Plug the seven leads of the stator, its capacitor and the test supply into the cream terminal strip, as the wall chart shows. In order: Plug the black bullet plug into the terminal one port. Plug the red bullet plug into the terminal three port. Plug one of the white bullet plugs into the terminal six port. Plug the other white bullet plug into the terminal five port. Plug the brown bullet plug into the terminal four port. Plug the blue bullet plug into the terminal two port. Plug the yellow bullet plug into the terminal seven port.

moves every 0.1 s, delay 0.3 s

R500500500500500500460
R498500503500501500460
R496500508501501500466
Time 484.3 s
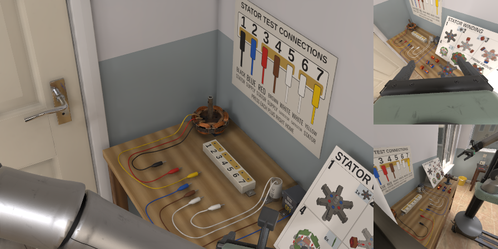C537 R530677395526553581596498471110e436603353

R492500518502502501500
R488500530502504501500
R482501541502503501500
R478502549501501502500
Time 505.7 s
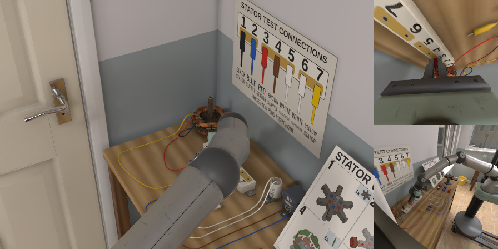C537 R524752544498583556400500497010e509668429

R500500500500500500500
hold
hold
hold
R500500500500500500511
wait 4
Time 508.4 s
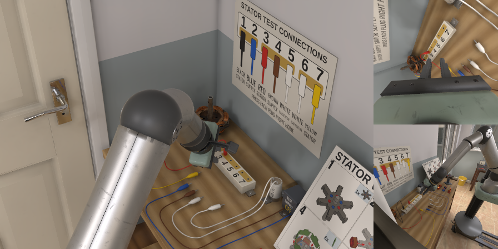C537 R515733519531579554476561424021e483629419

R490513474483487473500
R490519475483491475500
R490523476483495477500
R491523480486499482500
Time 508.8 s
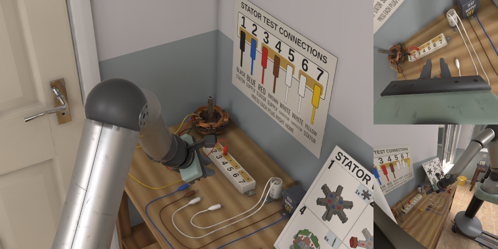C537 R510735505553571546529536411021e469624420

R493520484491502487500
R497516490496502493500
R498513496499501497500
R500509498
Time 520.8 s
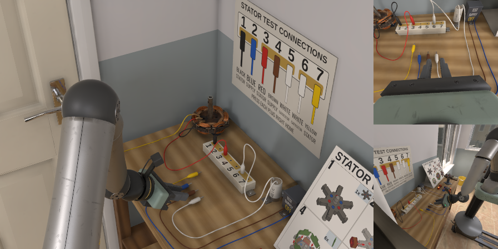C537 R493749499568559544554500416021e456633434

R518517511
R516519510
R511517507
R505513503
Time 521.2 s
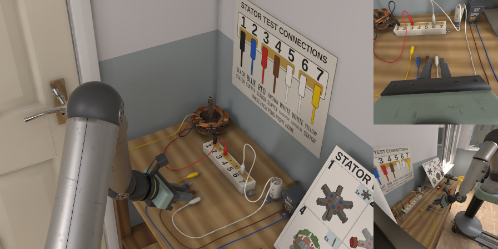C537 R497752501568559544554500416021e458636436

R501508501
R500504500
R499502500500500500479
hold
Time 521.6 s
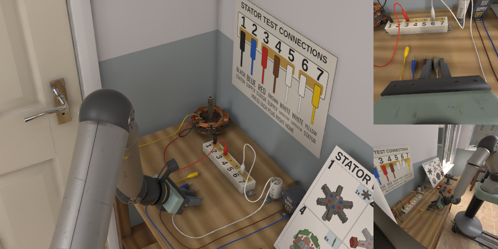C537 R502759504568559543554500416021e461642441

hold
hold
hold
hold
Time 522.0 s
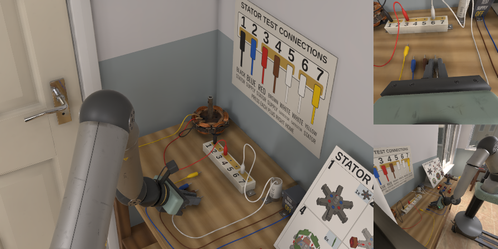C537 R502760504568559544554500416011e461643441

R501498500
R501493500
R500482499498499499500
R500474499495497496500
R501469500488493492500
R503468501480489489500
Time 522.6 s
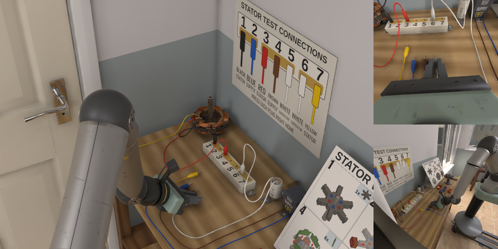C537 R502758504568559544554500416010e461642440

R506468503473485486500e493483486
R509470506469483485500e497488489
R514477510467482486500e501496496
R516485514466481487500e505503502
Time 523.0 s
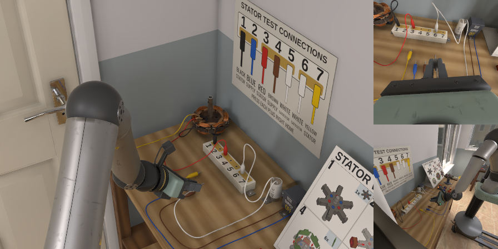C537 R502747504570559541560484422010e457633434

R517491515466480488500e510508506
R517495516466479490500
R518496517466479492500
R517496517465479494500
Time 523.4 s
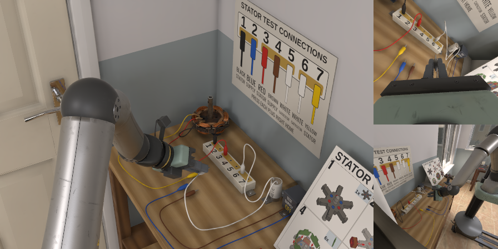C537 R508735508573561530568436464010e457631432

R518496517466478496500
R518496518466477498500
R518497519466476499500
R517498520467476501500
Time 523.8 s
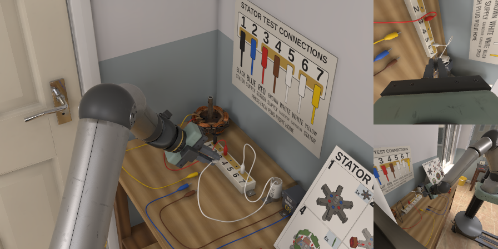C537 R516733516573566519562425523010e464637436

R517503519469475502500
R517510518470474504500
R514517516472475505500
R510522512476477506500
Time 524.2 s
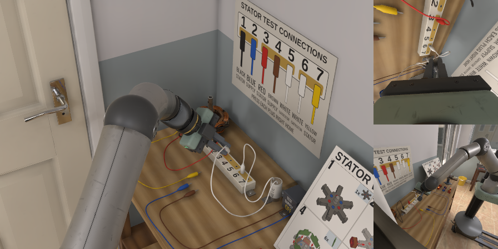C537 R523732523569572510546446570010e473646440

R505522507483483505500
R502519503490489503500
R500515501
R500512500499498500500
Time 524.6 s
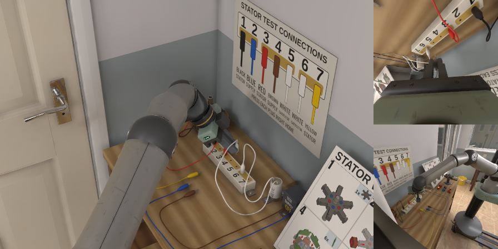C537 R530739531560580500513490599010e480663446

R500508500
R500505500
hold
R500501500
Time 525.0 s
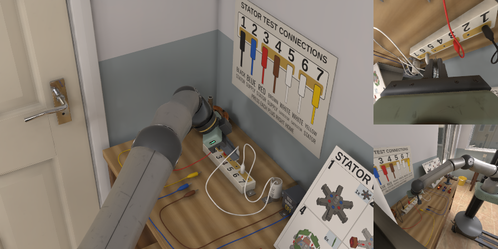C537 R530746531558581499503500600010e482669448

hold
hold
hold
hold
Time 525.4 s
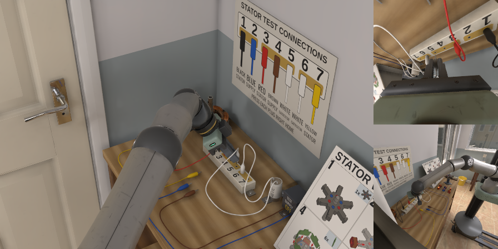C537 R530747531558581499503500600010e482669448

R499502500
R499505500
R500506500
R500505500
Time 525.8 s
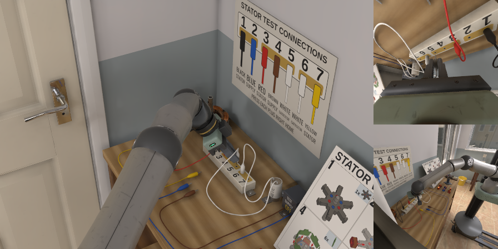C537 R530747531558581499503500600010e482669448

R500504500
R500505500
R500506500
R499506500
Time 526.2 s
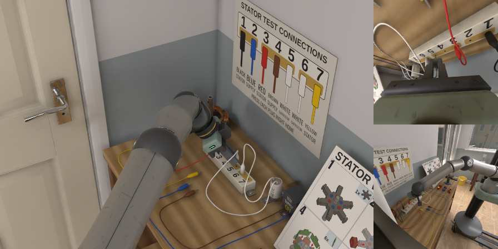C537 R530749531558581499503500600010e482671448

R499508500
R499509500
R499508500
R500510500499500501500
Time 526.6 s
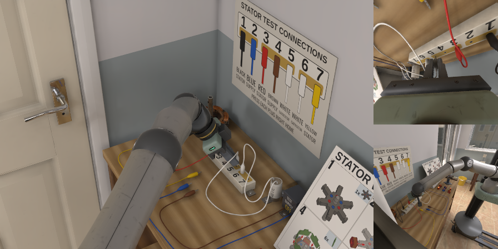C537 R530750531559581499503499600010e482671448

R499512500
R499512500
R499506500
R499503500
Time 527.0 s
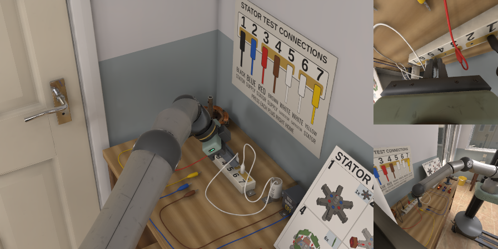C537 R530752531559581499503500600010e481672449

R499501500
R500499500
R500500500
R499501500
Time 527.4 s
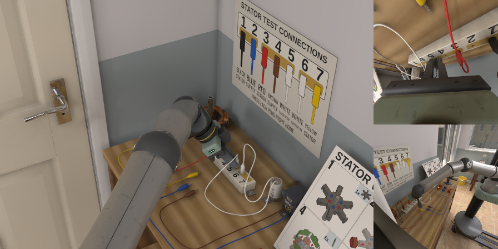C537 R530753531559581498503500600010e481673449

R499502500
hold
hold
R500500500500500500500
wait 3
R500500500500500500511
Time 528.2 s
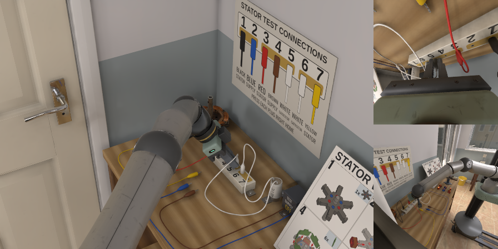C537 R530753531559581498503500600010e482673449

hold
hold
hold
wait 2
R498496500
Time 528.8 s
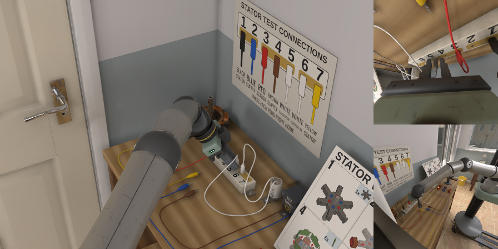C537 R530753531559581498503500600021e482673449

R494489500500500501500
R490478500
R488470499501501500500
R487468499506506498500
R487471497511511497500
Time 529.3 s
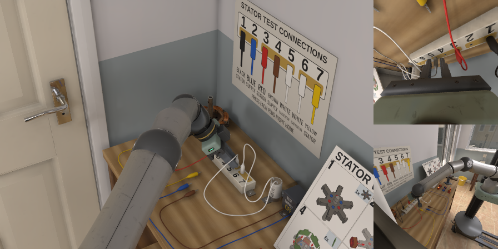C537 R529750531558581498503500600021e481671449

R486478493517517495500
R485485490524522494500
R484492488528524495500
R483496486530524496500
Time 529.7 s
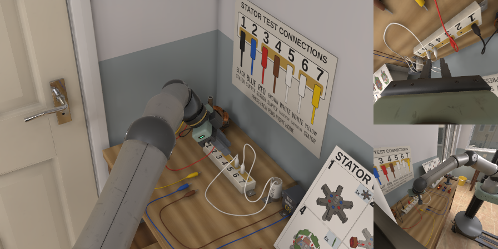C537 R524739531560580500509493599021e478660446

R483499486532524497500
R483500487533524499500
R483500487533523502500
R482500486534522503500
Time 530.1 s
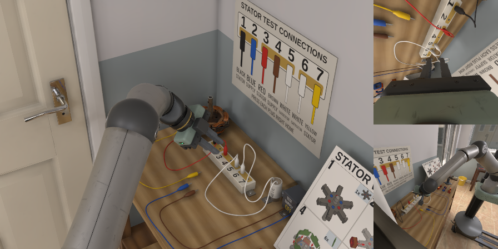C537 R517733526568572509541452578021e471647441

R482500486534521505500
R482500487534520507500
R483500487535520509500
R483502486535520510500
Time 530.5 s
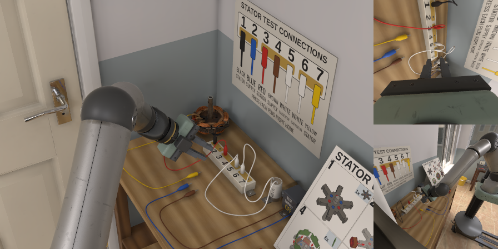C537 R510733520572566518559427534021e461638437

R483506486534519512500
R483512487533519514500
R483519487532519516500
R484523487531517517500
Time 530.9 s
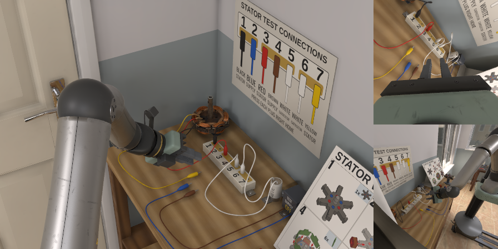C537 R501733514573561532568434468021e453632433

R487523488526515515500
R490520492520512512500
R493516496512507507500
R497512498505503503500
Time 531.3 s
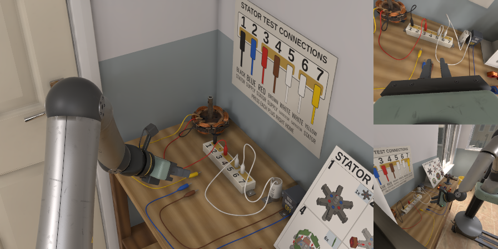C537 R494739509570559541565470430021e450631433

R499509499
R500505500
hold
hold
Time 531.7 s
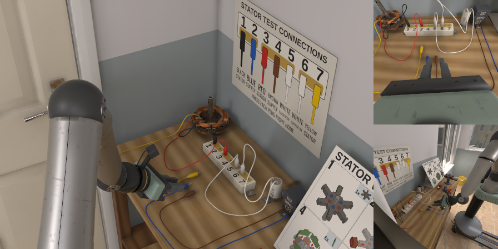C537 R490748505567558546556500417021e450634436

R504503502
R509506505
R514512509
R516516512
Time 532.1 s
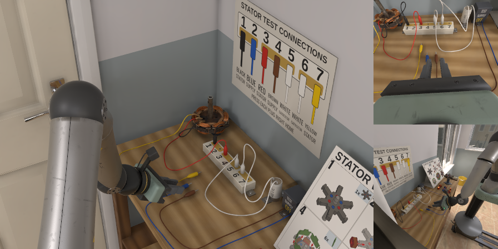C537 R490749505567558546556500417021e450635436

R514519511e512517512
R510518507
R505513503
R501508501
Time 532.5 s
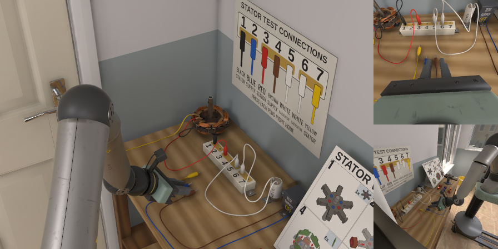C537 R496754509568558545556499417021e452640440

hold
R500502500500500501500
hold
R500502500500500500479
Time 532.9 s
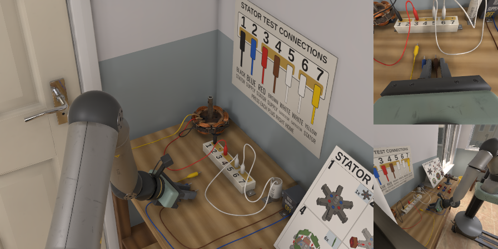C537 R498760511568558546556500417021e455645443

hold
hold
hold
hold
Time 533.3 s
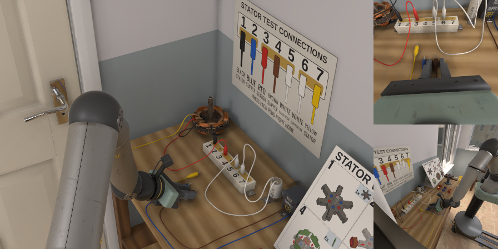C537 R498760511568558546556500417020e455645443

hold
R500498500
R500493500
R500483500498499499500
R500475500494496497500
R501470499487492492500
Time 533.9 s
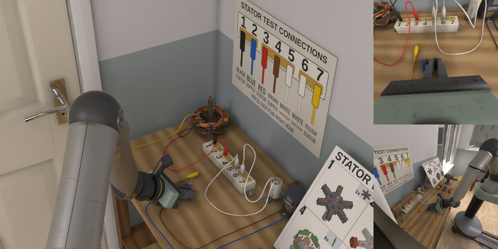C537 R498760511567558546556500417010e455645443

R503467500481488488500
R506468503474484485500
R510470506469481483500
R513477510467479483500
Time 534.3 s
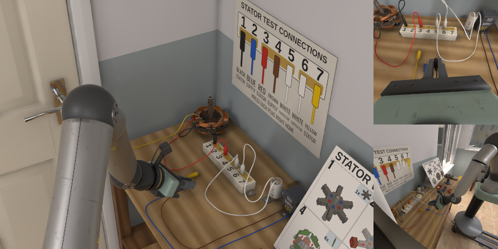C537 R499750511568558544561488422010e453638438

R516485513467479485500
R519491515467479487500
R518495516467478488500
R517496516466477489500
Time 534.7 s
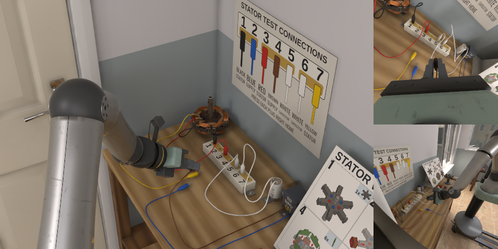C537 R502737513571560537571444456010e451632434

R517496517466476490500
R518496518466475493500
R518496518467475494500
R518496518467475495500
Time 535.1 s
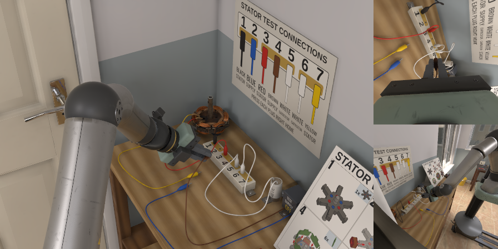C537 R511734520571564529563424514010e457636436

R517498519467474497500
R517504520468473499500
R516510519470472500500
R512517516472473501500
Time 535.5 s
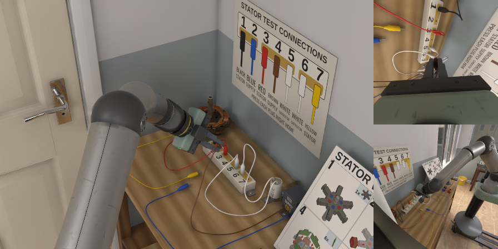C537 R518732528568571520541441570010e468644440

R509521511476475502500
R505522507483481502500
R503519503490488501500
R500516502495494501500
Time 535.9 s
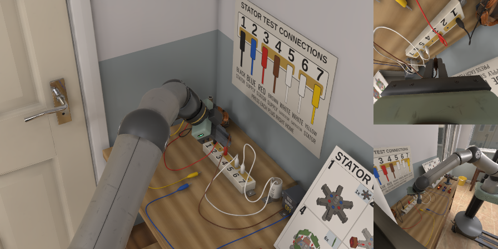C537 R525736536561578512505481598010e477658445

R500512500
R500508500
R500505500
hold
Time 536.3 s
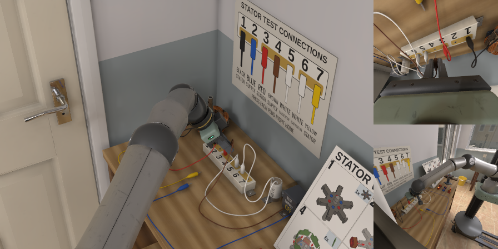C537 R527745538557582509486499599010e480668448

hold
hold
hold
hold
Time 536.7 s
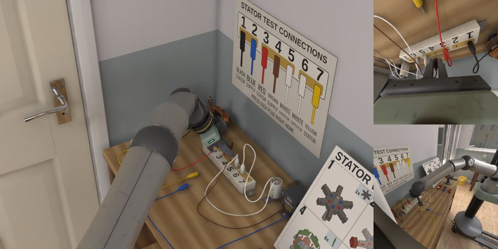C537 R527747538556582509485499599010e480669448

R500501500
R499503500
R499505499
R500506499
R501506500
R500506500
R499506500
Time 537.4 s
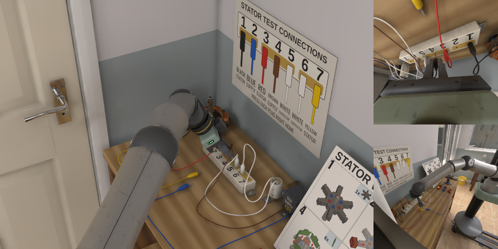C537 R526748538556582509485499599010e480669449

R499507500499500500500
R500509500
R500508500
R500510500
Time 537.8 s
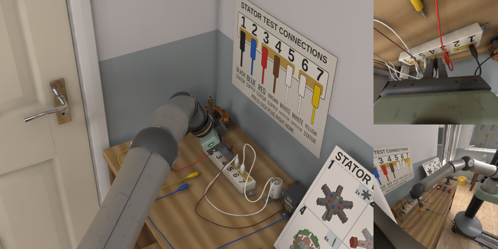C537 R527750538557582509486499599010e480670449

R499512500
hold
R500506500
R500502500
